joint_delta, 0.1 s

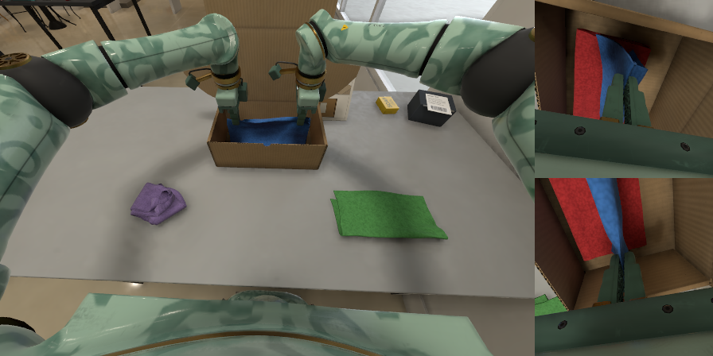R joints 110 11 -106 64 -108 92 -67, 625 -73 125, 10 0 -100, 100 1 10, 4. L joints 102 21 -91 71 119 -103 -7, 621 124 122, 10 0 -100, 100 0 10, 4. Torso joints 254. Base. Head 3 56. Camera 173 4 476, 56 3 -83, 5 -100 0

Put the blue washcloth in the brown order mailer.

R479491500473481457510496 L478491509476437544469501 B500500500
